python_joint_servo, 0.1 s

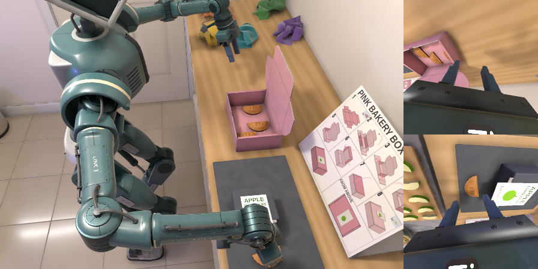R joints 68 85 -72 86 95 -71 -17, 445 -532 117, 25 11 -96, -27 96 4, 56. L joints 61 52 -48 111 72 -94 19, 486 224 179, 29 -17 -94, 50 87 0, 50. Torso joints 378. Base. Camera 275 -841 917, 4 67 -74, 100 -10 -3
right.servo_j([1.187, 1.486, -1.264, 1.494, 1.659, -1.243, -0.292])
right.gripper.move(0.056)
left.servo_j([1.060, 0.900, -0.845, 1.938, 1.262, -1.644, 0.335])
left.gripper.move(0.050)
torso.move(0.378)
base.move(0.000, 0.000, 0.000)

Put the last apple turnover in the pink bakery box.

right.servo_j([1.159, 1.463, -1.279, 1.478, 1.649, -1.198, -0.272])
right.gripper.move(0.060)
left.servo_j([1.061, 0.899, -0.846, 1.936, 1.261, -1.645, 0.335])
